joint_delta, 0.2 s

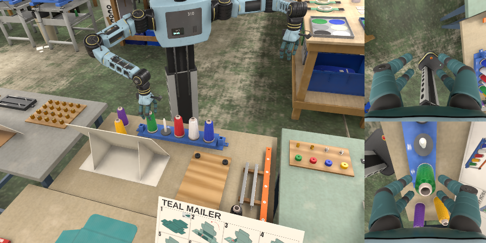R joints 65 69 -92 115 71 -70 82, 396 -277 141, 2 2 -100, 84 -54 1, 48, tips 19 -32 131, 19 32 131, -19 32 131, -19 -32 131. L joints 79 90 -70 102 -88 99 -39, 399 474 353, 0 0 -100, 62 -78 0, 48, tips 19 32 131, 19 -32 131, -19 -32 131, -19 32 131. Torso joints 830. Base. Camera 1492 -284 968, -76 12 -64, 22 97 -7

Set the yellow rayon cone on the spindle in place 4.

R551544504523551464490504t500498500i500502500m500502500r500498500 L500500500501500499500499t500501500i500501500m500500500r500500500 B500500500
